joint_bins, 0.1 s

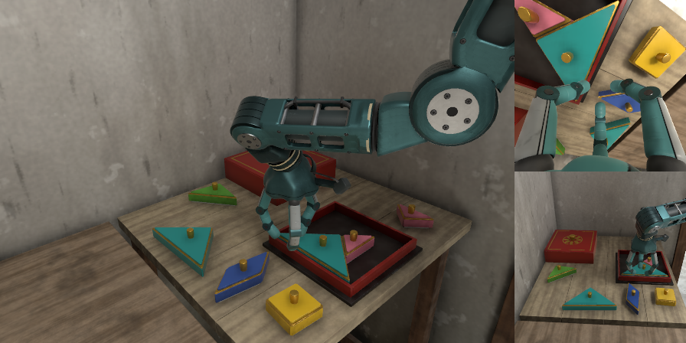R joints -52 10 76 -34 -107 -62, 321 214 82, 0 1 -100, -33 94 1, 38, tips 0 -27 152, 23 13 152, -24 14 153. Torso joints 840. Base. Camera -234 416 489, 88 -23 -42, -27 -96 -3

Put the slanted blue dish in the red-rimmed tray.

121 138 113 129 132 132 65 128 128 128 128 128 128 128 128 128 128 128 128 128
